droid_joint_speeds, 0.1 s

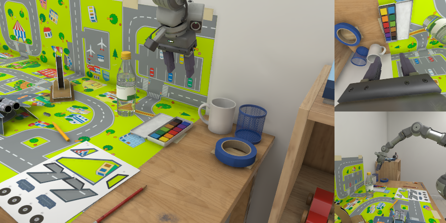R joints 15 55 4 69 2 35 -15, 716 -135 209, 36 0 -93, 0 100 0, 52. Torso joints 153. Camera -15 -534 483, 77 46 -44, 53 -84 6

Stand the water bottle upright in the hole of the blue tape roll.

[-0.42, -0.18, -0.13, 0.05, -0.04, 0.11, 0.40, 0.44, 0.000]
